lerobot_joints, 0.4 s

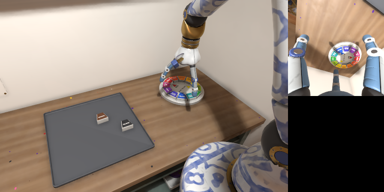R joints -12 19 -22 112 9 51 -10, 468 -48 965, 1 0 -100, 100 -8 1, 142, tips 0 -82 147, 71 41 147, -71 41 147. Torso joints 524. Base. Camera -10 376 1385, 69 -36 -63, -45 -89 3
{"j1.pos": -12.0, "j2.pos": 18.8, "j3.pos": -21.9, "j4.pos": 111.9, "j5.pos": 9.0, "j6.pos": 50.6, "j7.pos": -9.8, "grip.pos": 100, "thumb_x.pos": 0.0, "thumb_y.pos": -82.5, "thumb_z.pos": 146.9, "index_x.pos": 70.6, "index_y.pos": 40.8, "index_z.pos": 147.0, "middle_x.pos": -71.1, "middle_y.pos": 41.3, "middle_z.pos": 146.7, "t1.pos": 524.3, "forward.pos": 0.0, "left.pos": 0.0, "turn_left.pos": 0.0}

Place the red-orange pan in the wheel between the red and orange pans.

{"j1.pos": -12.0, "j2.pos": 18.8, "j3.pos": -21.9, "j4.pos": 111.9, "j5.pos": 9.0, "j6.pos": 51.0, "j7.pos": -9.8, "grip.pos": 100, "thumb_x.pos": 0.0, "thumb_y.pos": -81.9, "thumb_z.pos": 146.8, "index_x.pos": 70.6, "index_y.pos": 40.7, "index_z.pos": 147.1, "middle_x.pos": -70.7, "middle_y.pos": 40.5, "middle_z.pos": 147.0, "t1.pos": 524.3, "forward.pos": 0.0, "left.pos": 0.2, "turn_left.pos": 0.0}
